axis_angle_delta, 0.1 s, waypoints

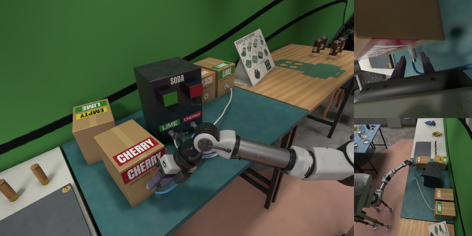R 664 689 69, 45 50 -74, -7 -81 -58, 38. Camera 309 875 559, 65 -53 -55, -67 -73 -9

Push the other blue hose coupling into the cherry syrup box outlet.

position: -3.1 -4.0 8.5; rotation: -0.85 -0.18 0.50 13.9
